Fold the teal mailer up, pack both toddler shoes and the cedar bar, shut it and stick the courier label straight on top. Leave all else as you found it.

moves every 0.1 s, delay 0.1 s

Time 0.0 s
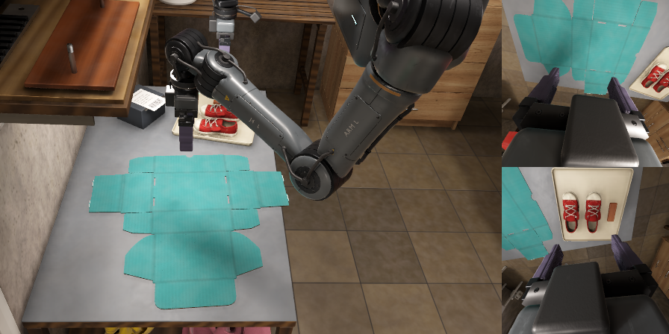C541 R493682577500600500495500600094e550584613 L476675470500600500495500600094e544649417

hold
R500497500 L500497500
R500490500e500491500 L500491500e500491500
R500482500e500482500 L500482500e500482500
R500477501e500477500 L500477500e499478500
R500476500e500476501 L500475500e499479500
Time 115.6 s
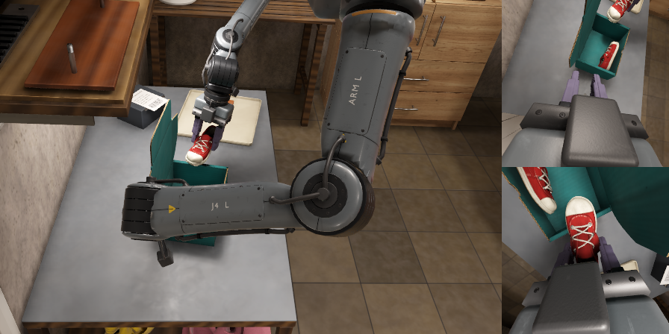C541 R483711505481597483407488534049e527620591 L466691426494570571599498511025e534611359

R475498438501486500500
R477498442501488500500
R482503455500491501500
R489509471500494501500
R495507488500497500500
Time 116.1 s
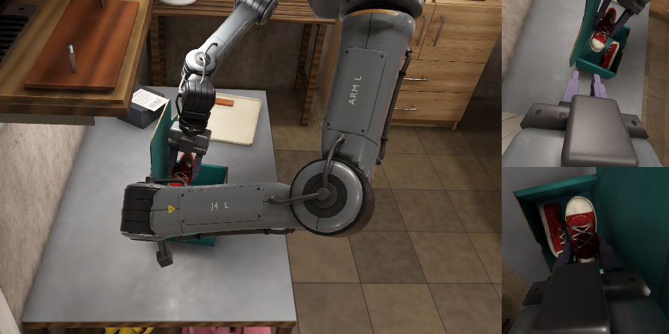C541 R472712474484597481402486513049e515631563 L466691426494570571599498511025e534611359

R498502497
hold
hold
R500514501
R501529501
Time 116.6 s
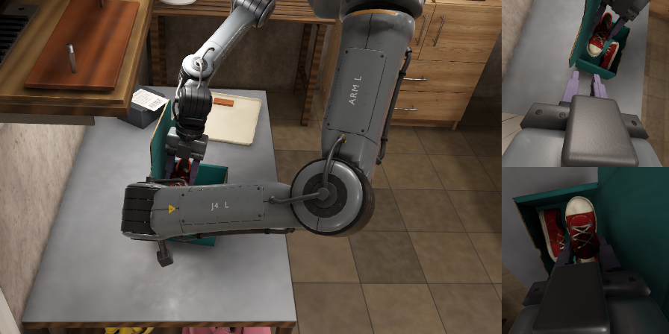C541 R471714472484597481402486511049e513631560 L466691426494570571599498511025e534611359

R501534500
R500533500
R499528500
R500524500
R501518500
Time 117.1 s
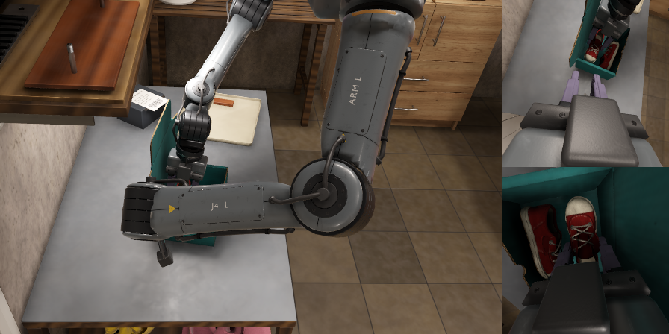C541 R471731473484597481402486511049e510631554 L466691426494570571599498511025e534611359

R500512500
R500506500
R500502500
hold
hold
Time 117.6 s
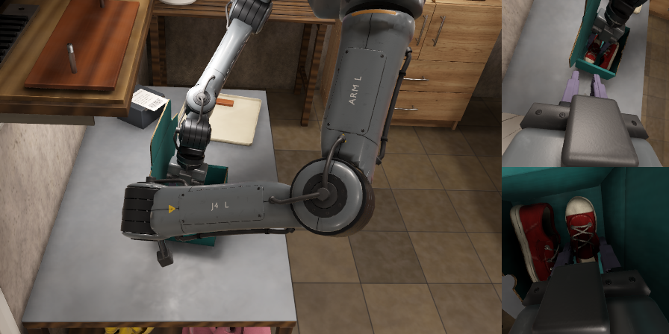C541 R471736473484597481402486511049e510632551 L466691426494570571599498511025e534611359

R500500500500500500510
R500500500500500500508
hold
hold
hold
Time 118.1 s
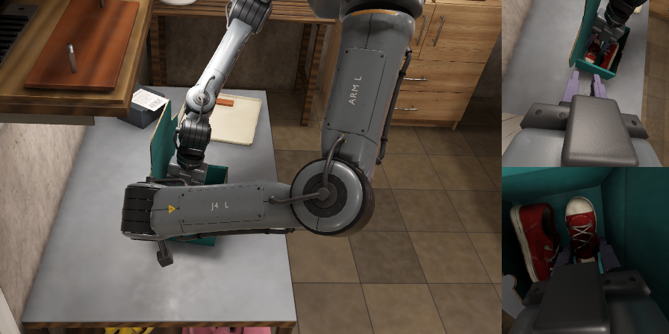C541 R471736473484597481402486511056e510632551 L466691426494570571599498511025e534611359

hold
R500488500
R500467500
R504453510e505495531
R511450527501500499500
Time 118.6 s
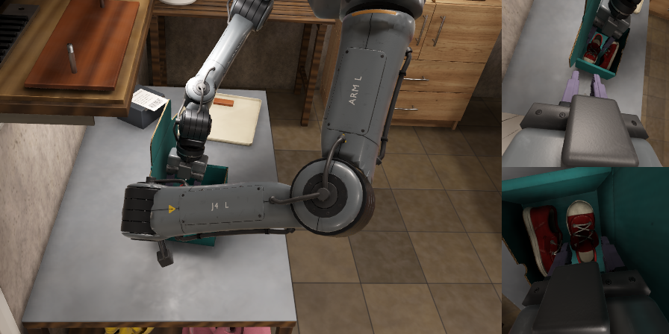C541 R471726473484597480402486511057e511631554 L466691426494570571599498511025e534611359

R518462546502500499500
R524481561502501499500
R529494570502501498500
R529498573502500498500
R528498572502500498500
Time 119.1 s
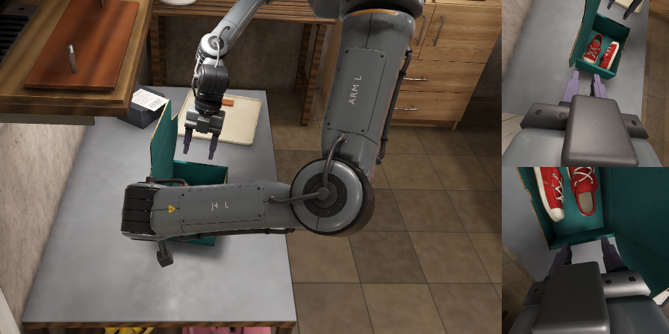C541 R482713503486598484401488511057e520624582 L466691426494570571599498511025e534611359

R525498572502501497500
R520499573503501497500
R514500575504501496500
R509500576504501496500
R507500577505501496500
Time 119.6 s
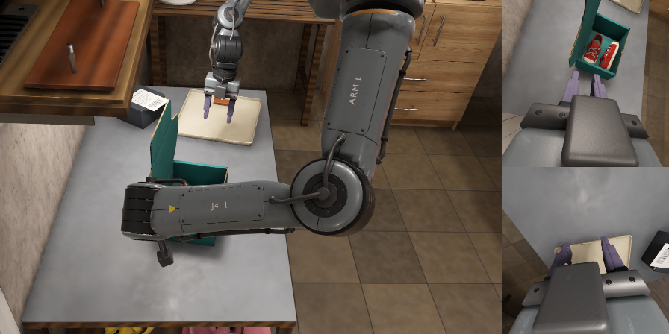C541 R491712540491599489401492512057e527602608 L466691426494570571599498511025e534611359

R507500577505502495500
R507501577505502495500
R506504575505501496500
R506509571503501497500
R505512561502501498500
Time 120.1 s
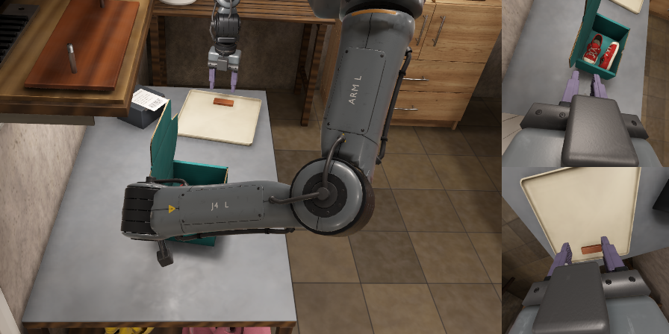C541 R494713586499600499401499514057e527583619 L466691426494570571599498511025e534611359

R504514547
R503511528
R501505510
hold
R499500499
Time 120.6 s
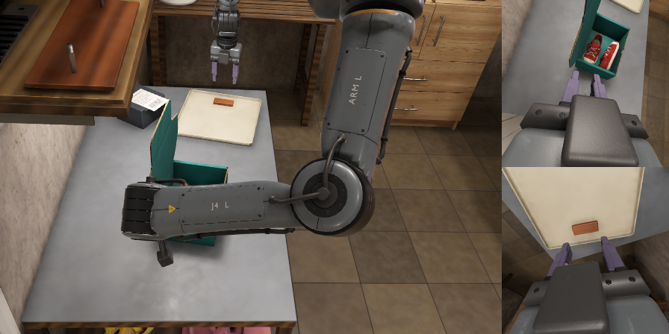C541 R495718604500600500401500515057e528582619 L466691426494570571599498511025e534611359

R500500500
R500504501500500500533
R500511501
R501517501
R501520502
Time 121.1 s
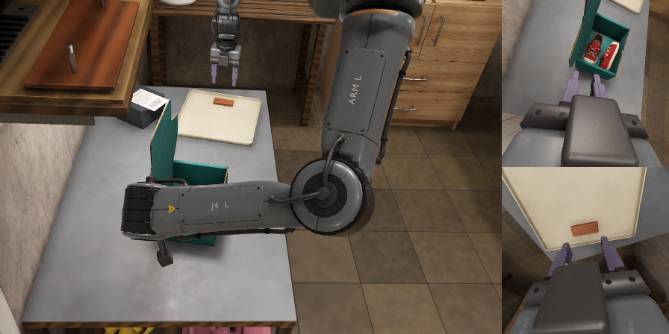C541 R495721604500600500401500515057e528584618 L466691426494570571599498511025e534611359

R501522502
R500522501
R500522500
R500521500
R500520500
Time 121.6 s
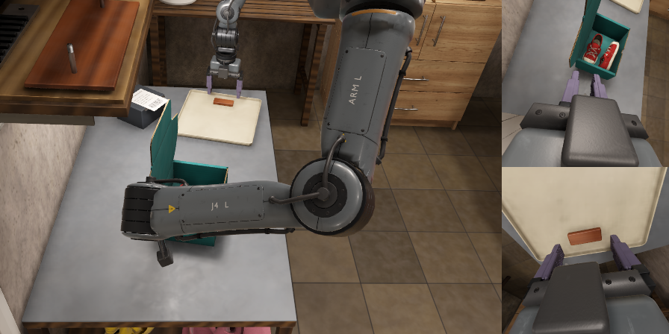C541 R495733605500600500401500515090e528595613 L466691426494570571599498511025e534611359

R499519500
R500514499
R501506499
R500501501
hold
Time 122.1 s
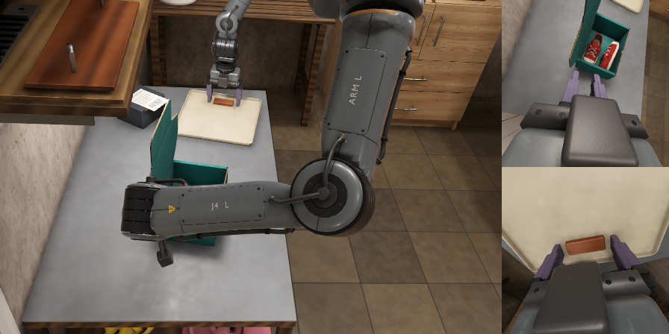C541 R495741605500600500401500515090e527603608 L466691426494570571599498511025e534611359

hold
hold
R500500500500500500473
hold
hold
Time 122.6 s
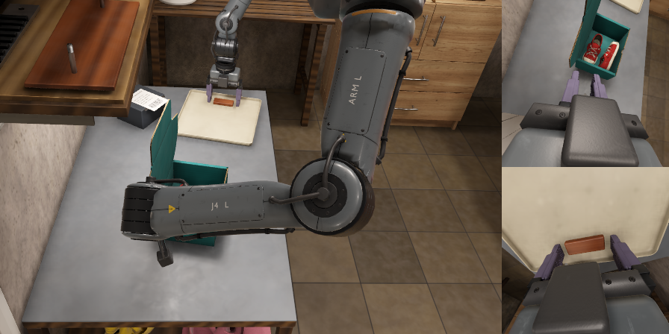C541 R495741605500600500401500515090e527603608 L466691426494570571599498511025e534611359

hold
hold
hold
hold
hold
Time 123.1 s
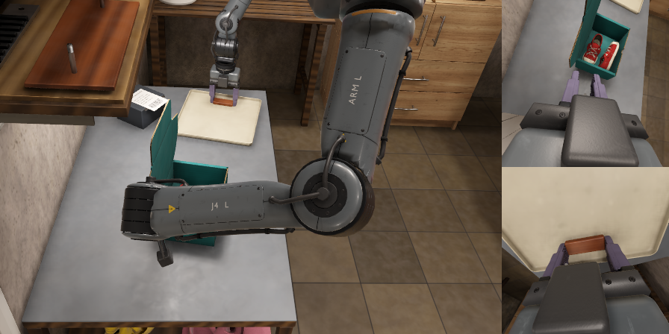C541 R495741605500600500401500515069e527603608 L466691426494570571599498511025e534611359

R500497500500500500493
R500484500500500500504e499484511
R500469500
R499452498
R499445488
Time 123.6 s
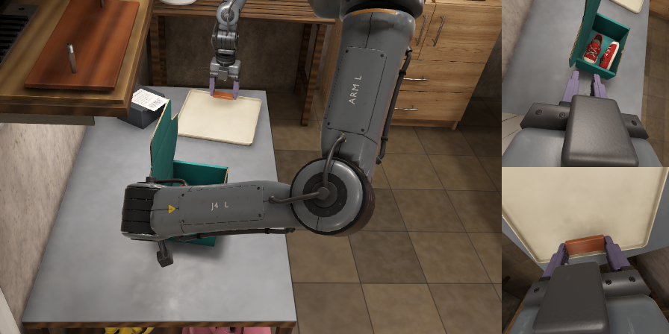C541 R495731605500600500401500515069e527596612 L466691426494570571599498511025e534611359

R497457466
R495476444500499500500
R495490432
R494495430499499500500
R494497431
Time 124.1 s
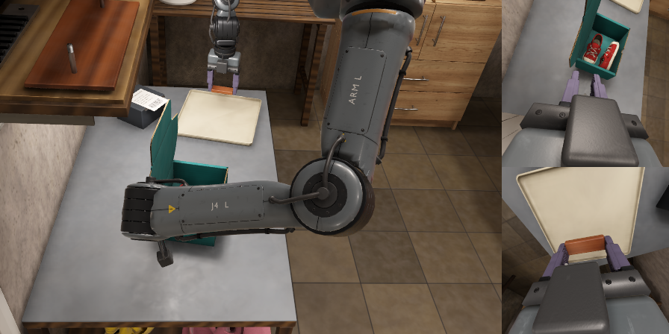C541 R494714579500600500401500514069e527585618 L466691426494570571599498511025e534611359

R493497431500499499500
R493497430
R493497431
R493498431500499500500
R492499431
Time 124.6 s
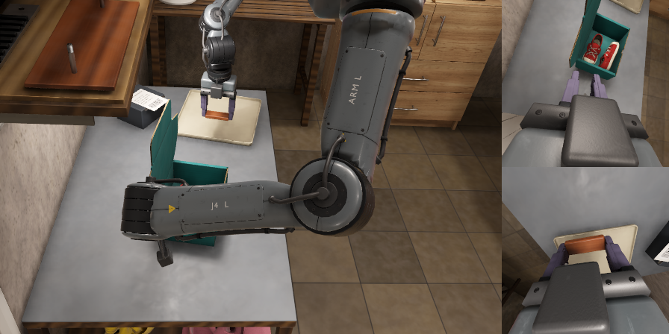C541 R491712541500600500401500513069e524606605 L466691426494570571599498511025e534611359

R488501432e481538452
R484504434
R480505436500499500500
R482506439
R486510453
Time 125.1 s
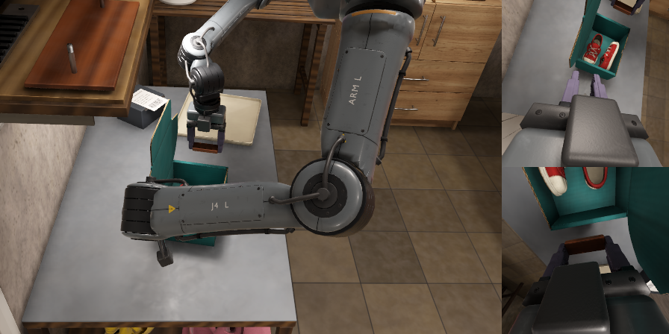C541 R484714504500600500401500511069e515625577 L466691426494570571599498511025e534611359

R491513470
R495509487
hold
hold
hold
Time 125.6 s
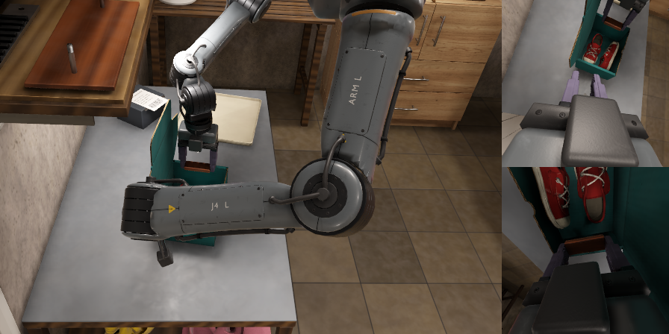C541 R481718492500600500401500511069e510629562 L466691426494570571599498511025e534611359

hold
hold
R500514501
R501529502
R501533501
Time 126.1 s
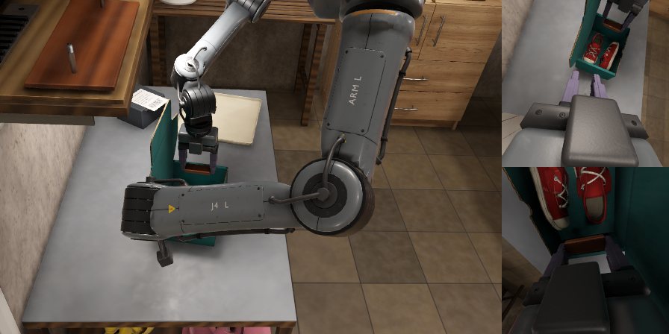C541 R481723493501600500401501511069e509629562 L466691426494570571599498511025e534611359

R500532500
R499528500
R500523500
R500518500
R500513500
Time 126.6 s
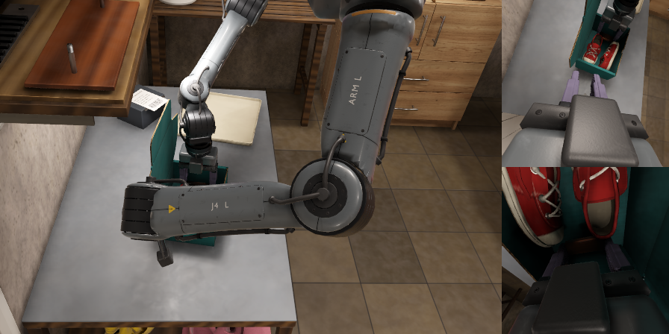C541 R481738493500600500401500511069e507630557 L466691426494570571599498511025e534611359

R499506500
hold
hold
hold
R500500500500500500510
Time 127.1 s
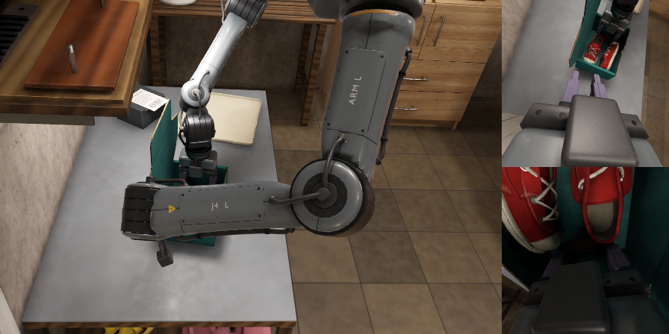C541 R481741493500600500401500511069e507630555 L466691426494570571599498511025e534611359

R500500500500500500508
hold
hold
hold
hold
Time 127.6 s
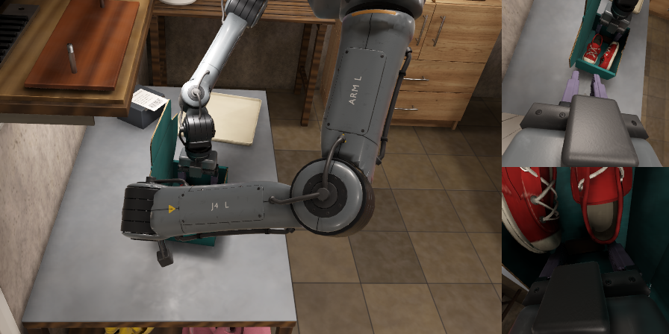C541 R481741493500600500401500511077e507630555 L466691426494570571599498511025e534611359

R500490500
R501472500
R501456501
R500447502499500500500
R501447509496502499500e511496525
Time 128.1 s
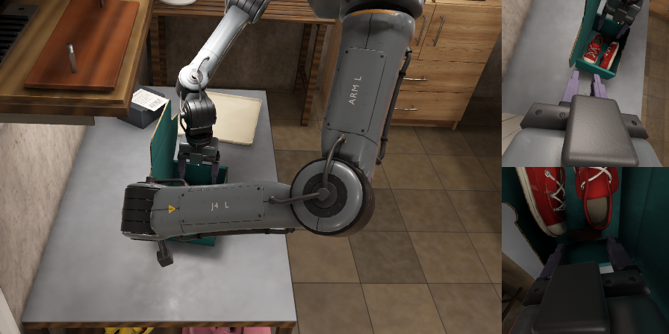C541 R481729493500600500401500511077e509629561 L466691426494570571599498511025e534611359

R503452523491504499500
R504460536487505498500
R506467545484506497500
R505471547481507497500
R503472547479507498500
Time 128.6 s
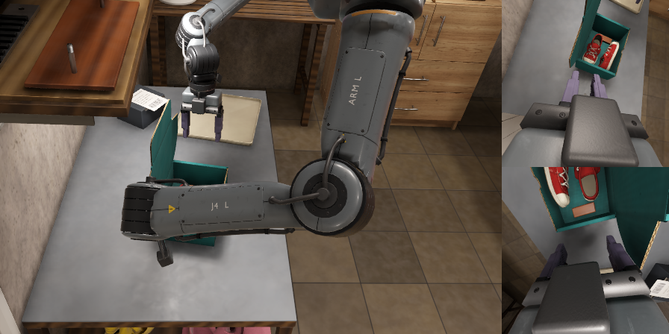C541 R483703510502597478402507519077e518621585 L466691426494570571599498511025e534611359

R489475537476503502500
R467480521472497508500
R455485508473495511500
R458490502479495511500
R472495499486496508500
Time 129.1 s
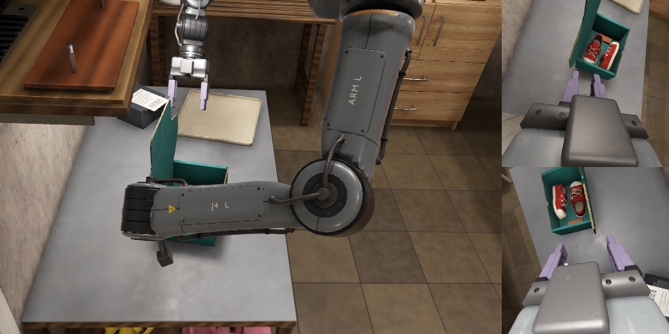C541 R469692523496577436401507514077e525604606 L466691426494570571599498511025e534611359

R488498499494498504500
R498500499
hold
hold
hold
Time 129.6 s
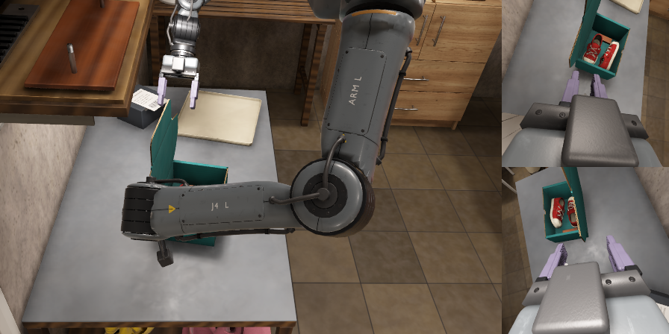C541 R464691523494571430401502511077e523605605 L466691426494570571599498511025e534611359

R502503492506500501460 L487501504499508502500
R504507484512501502460 L475501509498515504500
R501511481514501502460 L473501516493515504500
R501515483513500501500 L483507521487512503500
R500518484511500499460 L494517524484506503500
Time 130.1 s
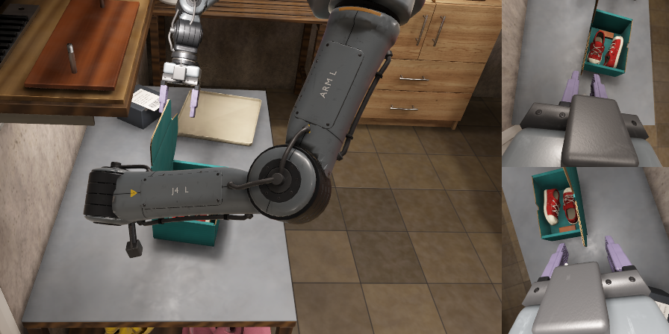C541 R465695516491581442401498512065e523608602 L457692431504575566600502492025e521611364

R498519486510501499468 L500524524484501503500
R499518487509500499500 L503526522486500502500
R499516489507500499500 L502523518488500502500
R497508493 L500514510
L501505503498499500500
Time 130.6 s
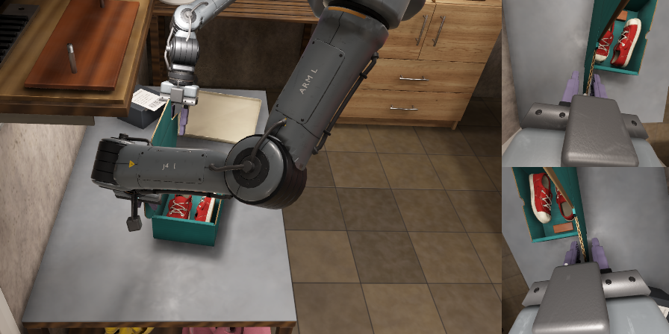C541 R464704509492589456401497512026e518617592 L456703442503589545599503488025e513616375

R500500500501500500500
hold
hold
hold
R500500500500500500474 L500500500500500500474
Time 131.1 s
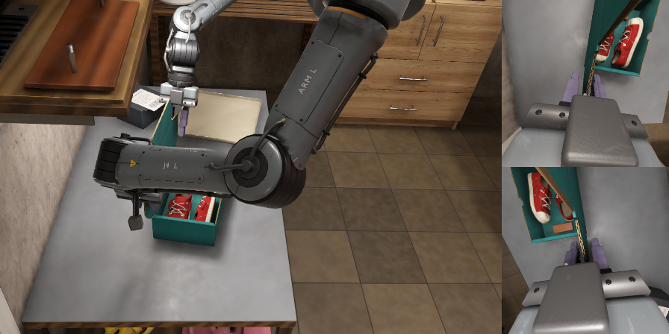C541 R464705509492590457401497512026e518617591 L456705443503590544599503489025e513616376

hold
hold
hold
hold
hold
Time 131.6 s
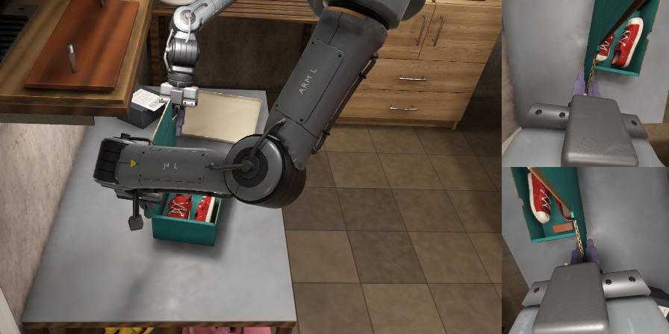C541 R464705509492590457401497512007e518617591 L456705443503590544599503489007e513616376

R500500500499502500500 L500500500500498500500
R503500499499512500500 L503500500500489500500
R507500498499523500500 L507500500501478500500
R511501496499530500500 L512501501501469500500
R511501494499535500500 L512501502501465499500
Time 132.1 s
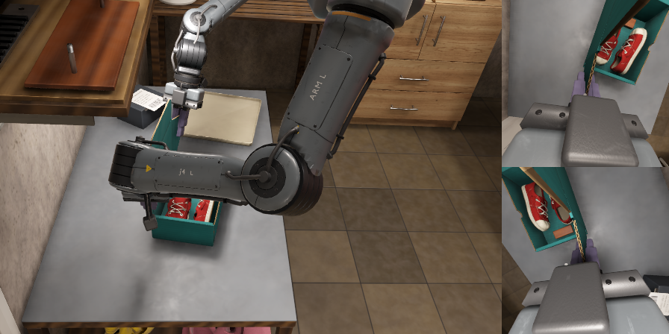C541 R466705508483590459406498535006e523618592 L458705443493590544599502511006e519618374

R509500492499538499500 L511500504501463499500
R508501490498538500500 L510500506501461499500
R507501489499537501500 L510501508501462500500
R507501489499536502500 L509501509501464502500
R506501489499534503500 L508501509502466503500
